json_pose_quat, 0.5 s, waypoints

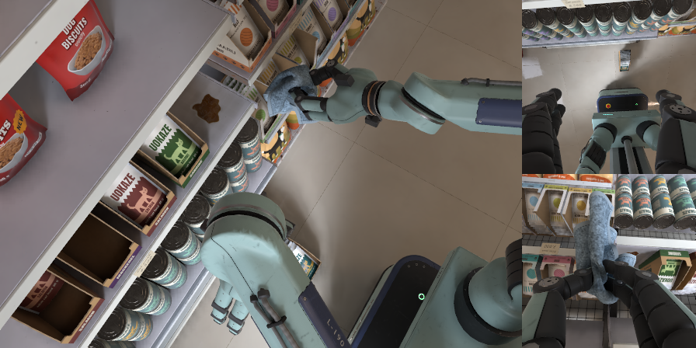R 654 -250 802, 80 0 -60, 0 100 0, 0, tips 0 -26 174, 15 -5 175, -15 -5 175. L 522 106 866, 0 0 -100, 0 -100 0, 152, tips 0 92 177, 15 -91 178, -15 -91 178. Camera 427 171 1660, 22 -25 -94, -84 -54 -5
{"right": {"position": [0.654, -0.250, 0.802], "rotation": [0.448, 0.000, 0.894, 0.002], "gripper": 0.000, "thumb": [0.000, -0.026, 0.174], "index": [0.015, -0.005, 0.175], "middle": [-0.015, -0.005, 0.175]}, "left": {"position": [0.522, 0.106, 0.866], "rotation": [0.000, -1.000, 0.000, 0.000], "gripper": 0.152, "thumb": [0.000, 0.092, 0.177], "index": [0.015, -0.091, 0.178], "middle": [-0.015, -0.091, 0.178]}}

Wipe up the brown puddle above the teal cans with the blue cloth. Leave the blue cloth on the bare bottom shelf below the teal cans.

{"right": {"position": [0.741, -0.182, 0.792], "rotation": [0.399, -0.023, 0.916, 0.011], "thumb": [0.000, -0.012, 0.169], "index": [0.015, -0.013, 0.170], "middle": [-0.015, -0.013, 0.170]}, "left": {"position": [0.521, 0.106, 0.866]}}
